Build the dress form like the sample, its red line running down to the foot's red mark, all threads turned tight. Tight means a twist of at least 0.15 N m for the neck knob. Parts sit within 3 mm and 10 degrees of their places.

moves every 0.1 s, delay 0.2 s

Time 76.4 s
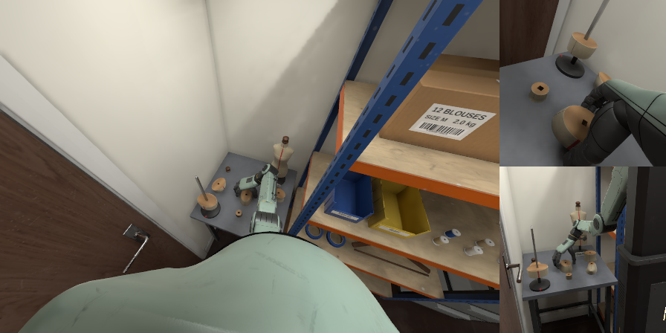C552 R495735376499600493401500516093t519500649i527612650m505612650r484613646e514649300 E521552

hold
hold
hold
hold
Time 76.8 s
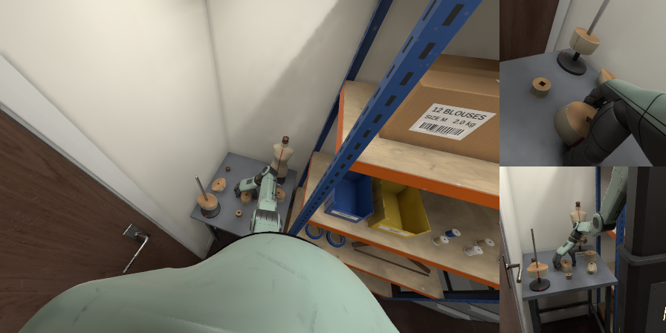C552 R495737376499600493401500516093t519500649i527612650m505612650r484613646e514648301 E521552

Rt500503500i500499500m500497500r500497500
Rt500506500i500495500m500493500r500493500
Rt500509500i500492500m500490500r500490500
Rt500511500i500490500m500489500r500490500
Rt500511500i500491500m500489500r500490500
Rt500499500i500502500m500500499r500497500
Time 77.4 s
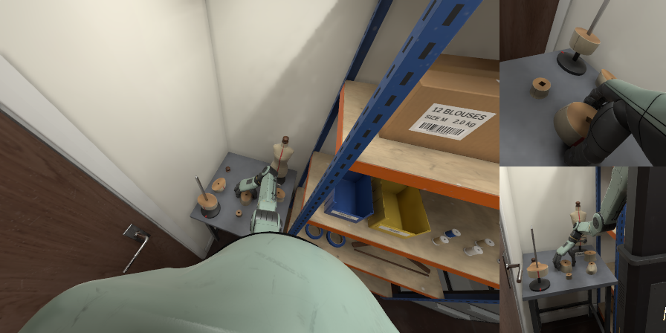C552 R495737376499600493401500516082t519506649i527607650m505606650r484606645e514648301 E521552

Rt500513500i500496500m500498499
Rt501527498i500489500m500494499
Rt502537495i500481499m500489499
Rt502534495
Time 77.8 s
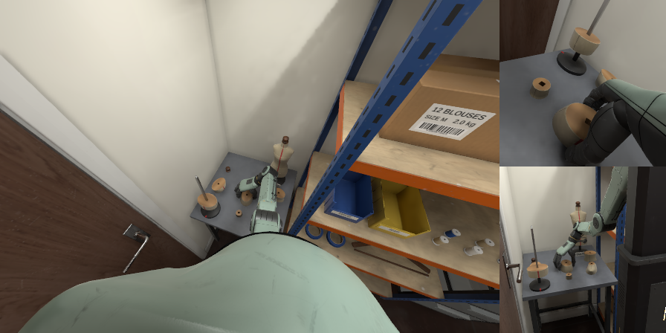C552 R495737376499600493401500516076t519509649i527604650m505603650r484599646e514648301 E521552

Rt502535494i499478498m500485498r500498500
hold
hold
R499497500500501500500m501486498
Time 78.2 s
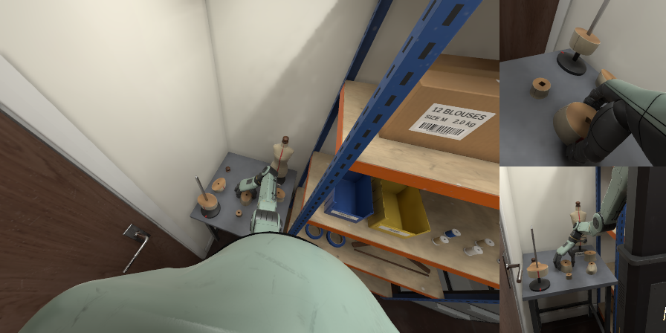C552 R495737376499600493401500516072t520512649i527604650m505603650r484599645e514648301 E521552

R498494500500504500500
R496493500500508500500
R495493500500513500500
R493494501500517500500
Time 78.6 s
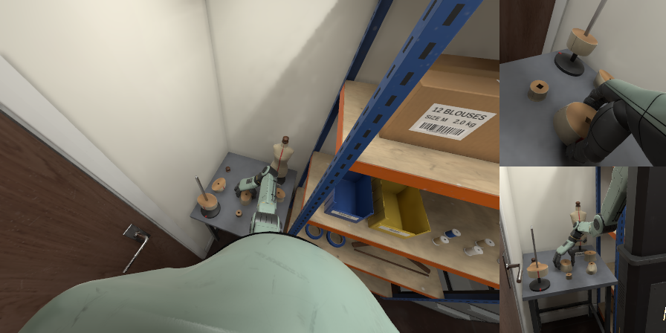C552 R494736376498600493402500520072t520512649i527604650m505603650r484598646e513649299 E521552

R491497501500521500500
R490499502500523500500
R490500501501523500500
R491500501501523500500
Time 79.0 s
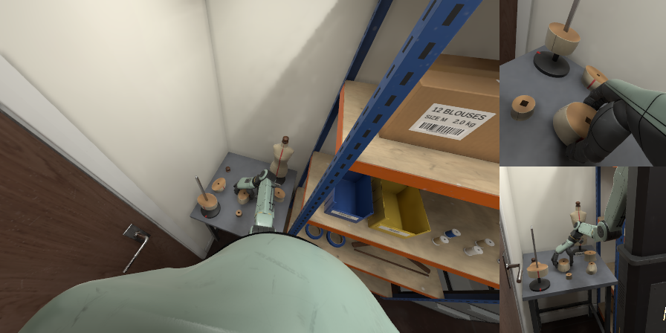C552 R491734376497600494412500547072t520512649i527604650m505603650r484598646e511655289 E521552

R491500501500522500500
R491501502500521500500
R492503501501519500500
R494506500501515500500
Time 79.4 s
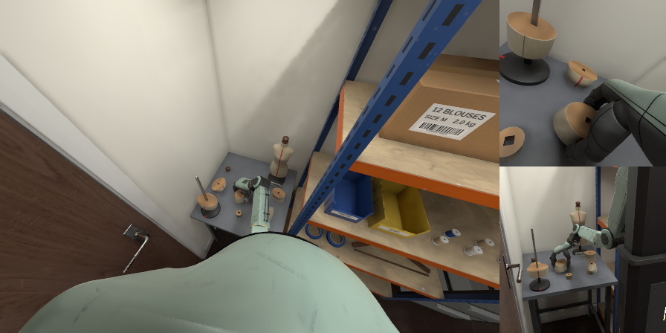C552 R487734377495600495433500574072t520512649i527604650m505603650r484598646e507660278 E521552

R496507500501510500500
R498506500500505500500
R499505500500502500500
hold
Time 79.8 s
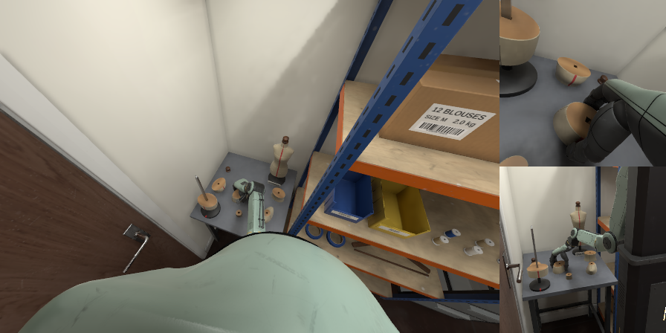C552 R484736377494600497449500586072t520512649i527604650m505603650r484598646e505662272 E521552

hold
hold
Rt500526497i500483499m501489499
R500499500t500509500i500494500m500496500
Rt500499500i500501500m500501500
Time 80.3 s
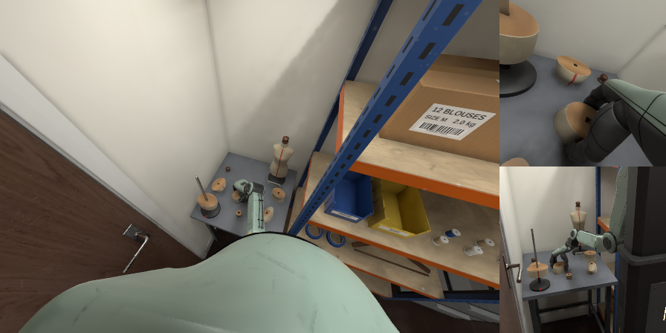C552 R484737377494600497450500587072t520512649i527604650m505603650r484598646e505662272 E521552

Rr500501500
Ri500501500m500501500r500502500
R500499500t501500500i500501500m500501500
R500494500t500498500i500503500m500503500r500504500
